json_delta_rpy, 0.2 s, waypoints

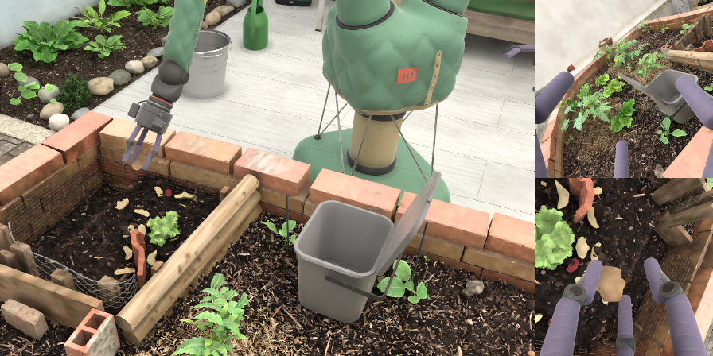R 182 -820 212, 35 -54 -77, 31 -71 63, 48. L 512 25 518, 29 -95 -7, -96 -29 -5, 102. Camera 1373 -901 1034, -75 28 -60, 33 94 3

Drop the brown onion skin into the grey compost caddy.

{"right": {"position": {"x": 56.8, "y": 62.0, "z": 33.0}, "rotation": {"roll": 6.1, "pitch": 0.1, "yaw": 5.5}, "grip": 0.08}}
